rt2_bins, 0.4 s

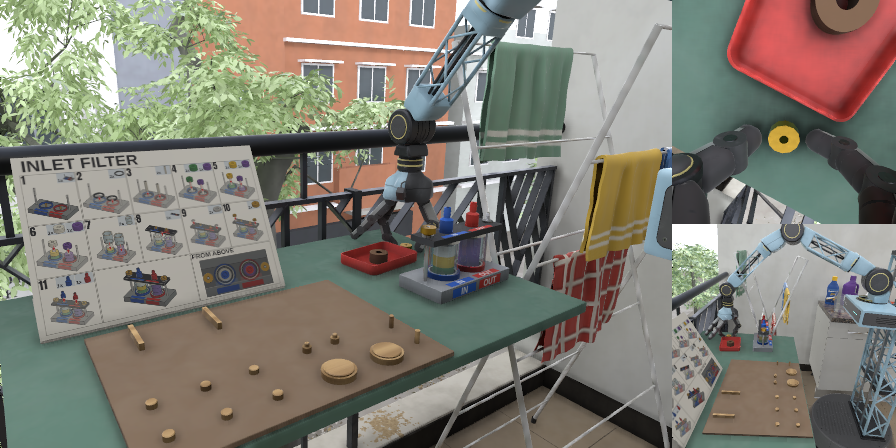R 852 -29 24, -1 -1 -100, 79 61 -1, 41, tips 0 -33 176, 30 123 158, 0 31 178, -30 124 157. Base. Camera -64 698 386, 83 -48 -27, -50 -87 2

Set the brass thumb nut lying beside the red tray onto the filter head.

0 128 128 128 128 128 128 213 128 134 128 128 128 128 128 121 128 128 128 128 128 128 128
